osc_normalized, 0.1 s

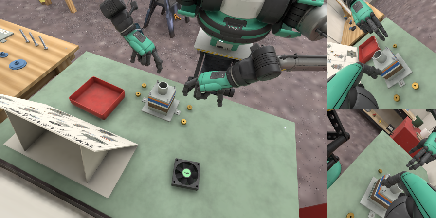R 360 -290 964, 4 1 -100, 10 100 2, 96, tips 15 -11 123, 23 102 126, 6 106 126, -10 41 64, -21 38 58. L 457 -46 974, 1 -2 -100, 9 100 -2, 96, tips 15 12 123, 24 -106 124, 7 -106 125, -9 -40 66, -22 -39 59. Camera 878 -85 1421, -59 -13 -80, -30 95 7

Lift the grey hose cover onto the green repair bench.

[0.057, 0.078, 0.033, -0.011, 0.012, -0.001, -1.00, 0.000, 0.000, 0.000, 0.000, 0.000, 0.000, 0.000, 0.000, 0.000, 0.000, 0.000, 0.000, -0.005, 0.005, 0.008, -0.028, 0.055, -0.019, 0.009, -0.010, 0.001, -1.00, 0.000, 0.000, 0.000, 0.000, 0.000, 0.000, 0.000, 0.000, 0.000, 0.000, 0.000, 0.000, 0.000, 0.000, 0.000]
